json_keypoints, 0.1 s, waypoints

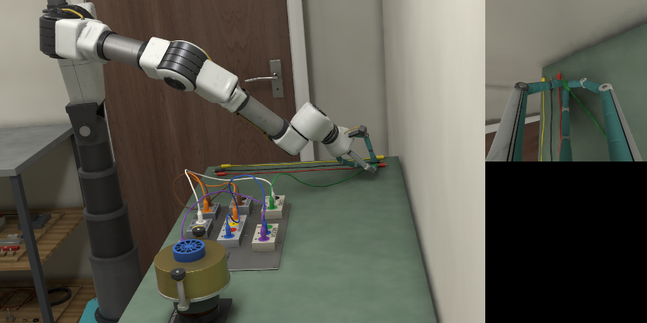R 824 -164 23, 60 47 -65, -51 -40 -76, 12, tips 0 -15 199, 9 5 198, -11 5 198. Base. Camera 516 -1955 664, -3 95 -31, 99 0 -11
{"arm": {"points": [752.4, -220.7, 100.6, 832.3, -157.3, 35.4, 816.0, -170.2, 10.8], "thumb": [0.0, -15.3, 199.4], "index": [9.3, 4.8, 198.5], "middle": [-10.8, 4.8, 198.4]}, "base": [0.0, 0.0, 0.000]}

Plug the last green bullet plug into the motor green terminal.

{"arm": {"points": [752.0, -220.3, 114.5, 829.2, -159.7, 44.8, 819.1, -167.7, 29.5], "thumb": [0.0, -15.2, 199.5], "index": [0.8, 4.0, 195.8], "middle": [-1.4, 3.9, 195.6]}, "base": [-0.2, 0.0, 0.000]}
